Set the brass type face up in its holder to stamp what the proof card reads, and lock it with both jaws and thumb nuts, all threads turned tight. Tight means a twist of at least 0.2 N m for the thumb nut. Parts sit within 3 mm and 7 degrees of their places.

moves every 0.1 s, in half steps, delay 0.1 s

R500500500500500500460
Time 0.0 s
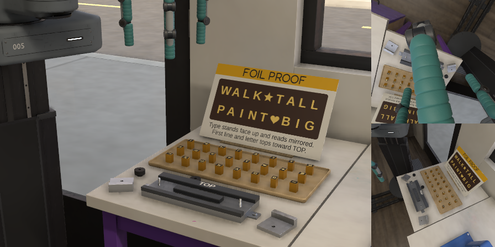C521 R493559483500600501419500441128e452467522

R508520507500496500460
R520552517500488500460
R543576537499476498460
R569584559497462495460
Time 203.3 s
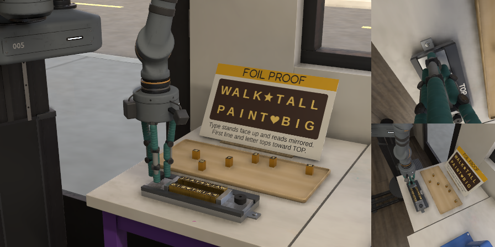C521 R484643542500600500514500599025e489510542

hold
hold
R500500500500528500500
R500500500500560500500
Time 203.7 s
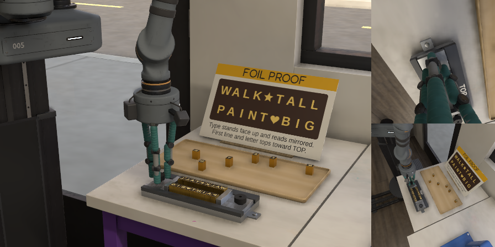C521 R484644542500600500517500599025e489510542

R500500500500588500500
R500500500500606500500
R500500500500614500500
R500500500502614499500
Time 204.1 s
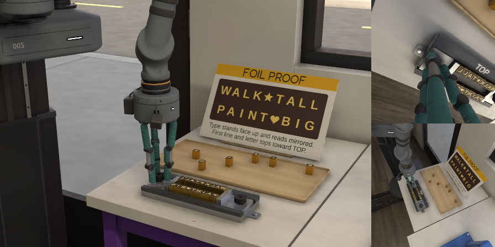C521 R484644542500600500577500564025e489510543

R500500500502616499500
R502500499503616501500
R501500497503616501500
R501500497500616500500
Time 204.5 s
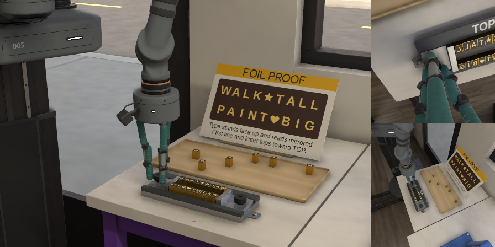C521 R484644542500600500598500481025e490511543

R501500497500616500500
R501500497502616499500
R501500497500616500500
R501500497500616500500
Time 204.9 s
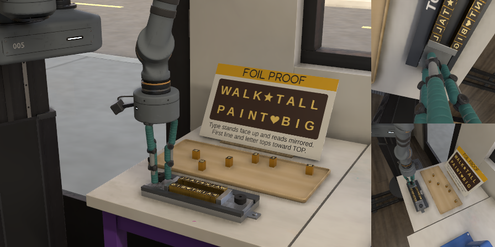C521 R484644542500600500547500412024e490511543

R498500496502616499500
R498500496502616499500
R498500496500616500500
R498500496500616500500
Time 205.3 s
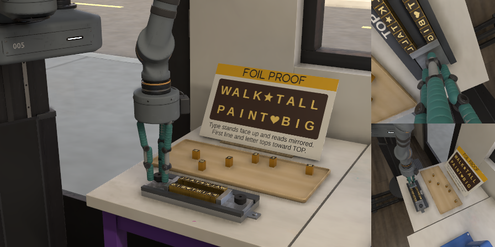C521 R484644542500600500462500408025e491511543

R498500496500618500500
R498500496500616500500e512502501
R498500496500616500500
R496500497501616502500
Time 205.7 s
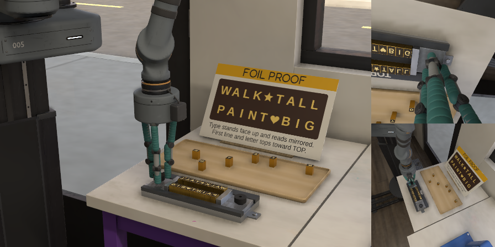C521 R484644542500600500404500471025e492511543

R496500497503616501500
R497500499502616499500
R497502499500616500500
R497502499501608502500
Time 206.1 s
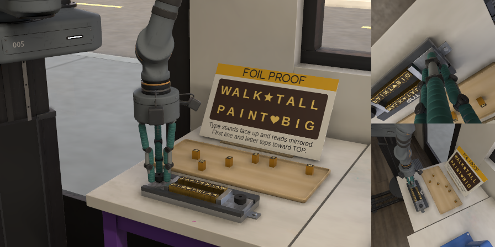C521 R484644542501600500417500556025e493511543

R497502499501568502500
hold
hold
hold
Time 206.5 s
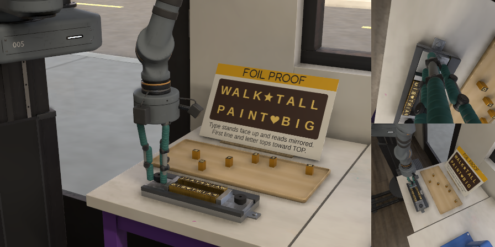C521 R484644542500600500447500585025e494511543

R497500499500500500510
R497500499500500500506
hold
hold
R503500501500484500500
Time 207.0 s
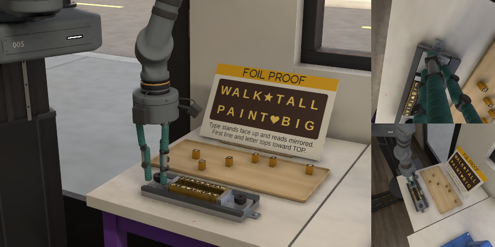C521 R483644542500600500447500585031e494511543

R503502501500456500500
R500500500500426500500
R500500500498402501500
R500500500498388501500
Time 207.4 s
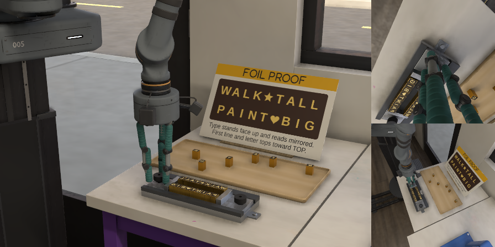C521 R484644542500600500423500564031e494511543

R500500500500386500500
R500500500500384500500
R500500500500384500500
R501500502500384500500
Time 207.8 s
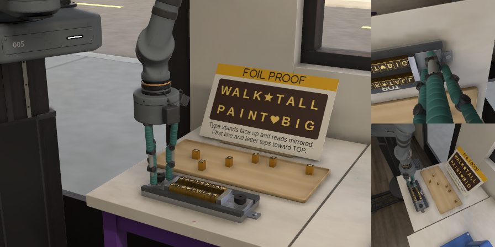C521 R484644542500600500401500483031e493511543

R501500502499384498500
R500500500499384498500
R499500498498384501500
R500500500498386501500
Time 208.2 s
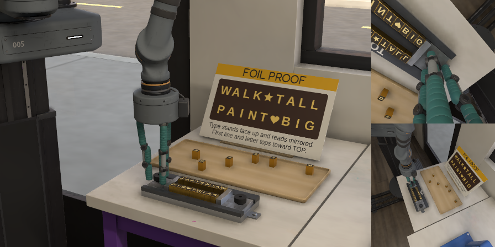C521 R484644542501600500451500413031e492511543

R501500502500384500500
R500500500500384500500
R500500500500384500500
R500500500498386501500
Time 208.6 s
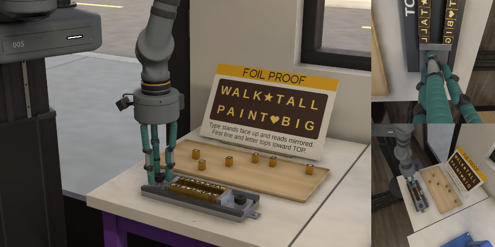C521 R484644542500600500537500407031e491511543

R500500500497386499500
R501500502499384498500
R500500500500382500500
R500500500498384501500
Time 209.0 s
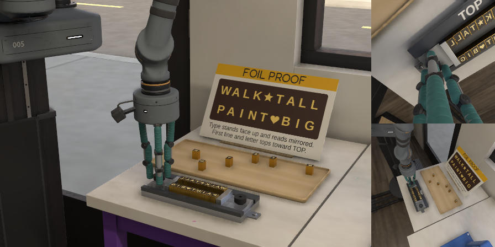C521 R484644542501600500595500469031e490511543

R500500500498386501500
R500500500498386501500
R500500500499386498500
R500500500499384498500
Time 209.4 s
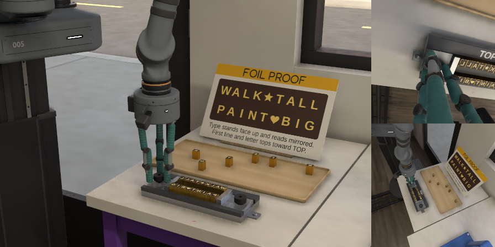C521 R484644542500600500584500554031e490511543

R500500500498384501500
R501500502498410501500
R501500502500458500500
R500500500500490500500
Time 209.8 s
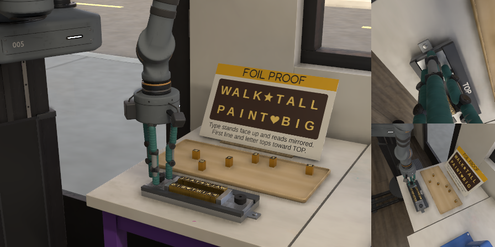C521 R484644542500600500519500598031e490511543

hold
hold
R500500500500530500489
R500500500500562500500
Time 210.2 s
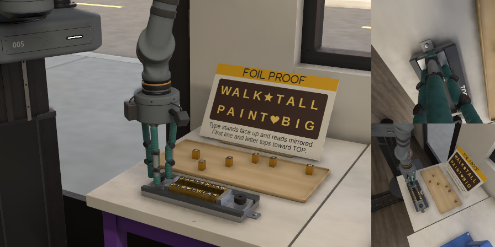C521 R484644542500600500514500599031e490511543

R500500500502588499500
R501500502502606499500
R501500502500614500500
R501500502500616500493
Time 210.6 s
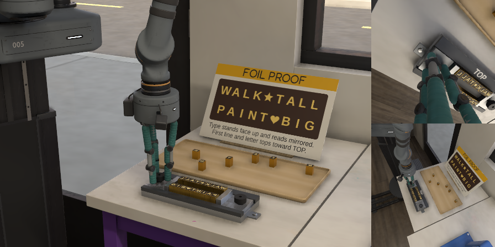C521 R484644542500600500570500572025e490511543

R501500502502616499500
R501500502503616501500
R500500500503616501500
R500500500502614499500
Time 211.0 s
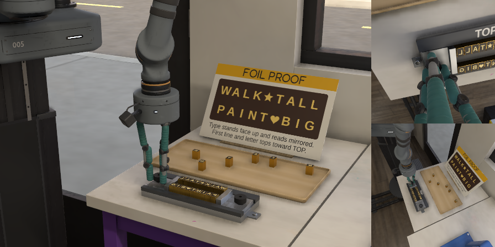C521 R484644542500600500600500490024e490511543

R500500500502616499500
R500500500502616499500
R500500500502616499500
R500500500502616499500
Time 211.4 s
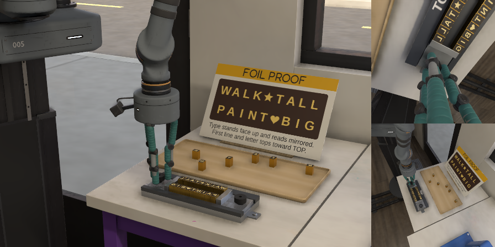C521 R484644542500600499556500417024e491511544

R500500500502616499500
R500500500502616499500
R500500500502616499500
R500500500502616499500
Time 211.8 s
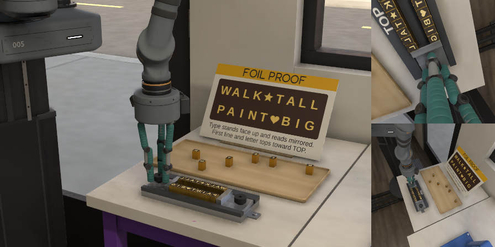C521 R484644542500600499471499404024e491511544

R498500501502616499500
R498500501502616499500
R498500501502616499500
R498500501500616500500
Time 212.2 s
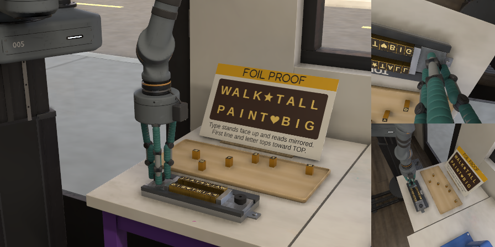C521 R484644542500600500407500462024e492511543

R498500501502616499500
R498500501502616499500
R499500503503616501500
R499500503503608501500
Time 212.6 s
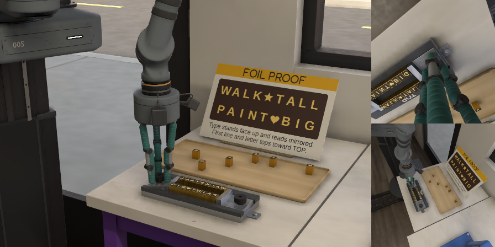C521 R484644542500600500412500548024e493511543

R499500503500566500500
R499500503500522500500
hold
hold
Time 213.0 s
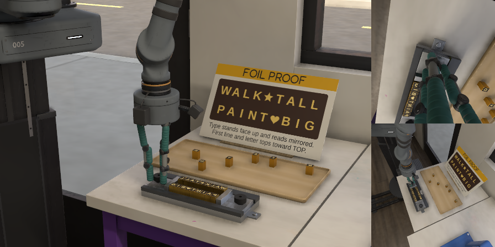C521 R484644542500600500448500586024e493512543

R500500500500500500500
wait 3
R500500500500500500510
R500500500500500500506
hold
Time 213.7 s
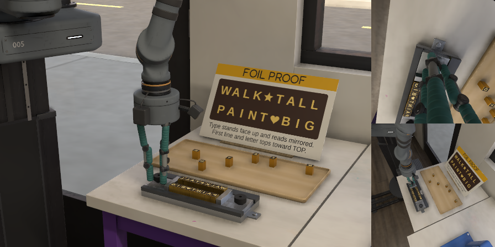C521 R484644542500600500449500586026e493512543

hold
R500500500500498500500
R501500502500474500500
R501500502500446500500
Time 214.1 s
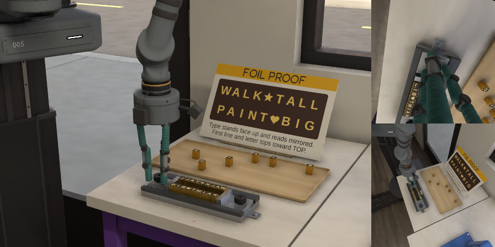C521 R484644542500600500448500586031e493512543

R500500500500420500500
R500500500500398500500
R500500500500386500500
R500500500497384499500
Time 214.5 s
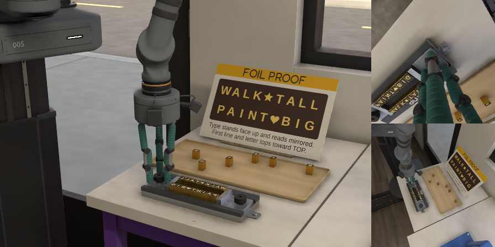C521 R484644542500600500410500543031e493512543

R500500500499384498500
R498500501500384500500
R500500500498384501500
R500500500498384501500
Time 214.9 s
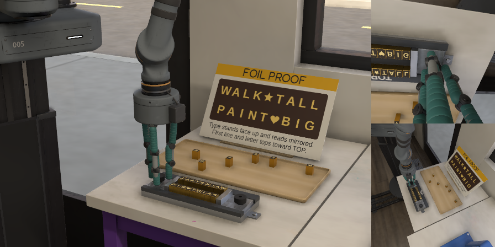C521 R484644542500600500410500457031e492511543

R500498500500384500500
R500498500500382500500
R500500500500384500500
R500500500500386500500
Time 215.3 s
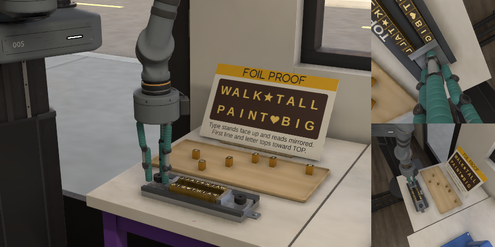C521 R484644542500600500478500403031e491511543

R500500500498384501500
R500500500497384499500
R501500502499384498500
R500500500500384500500
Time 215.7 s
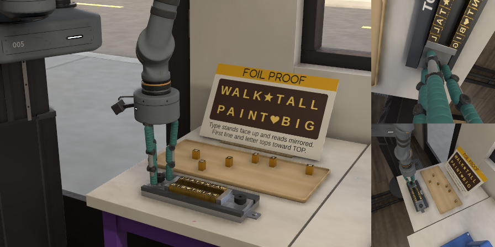C521 R484644542500600500561500421031e490511543

R500500500498384501500
R500500500498384501500
R500500500500384500500
R500500500500386500500
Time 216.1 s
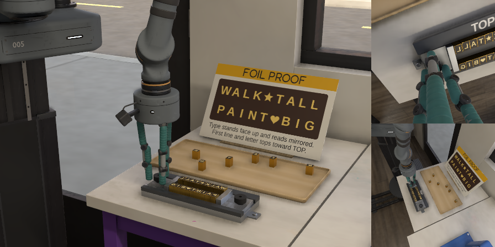C521 R484644542500600500600500498031e490511543

R500500500497384499500
R500500500497384499500
R500500500500384500500
R500500500500388500500
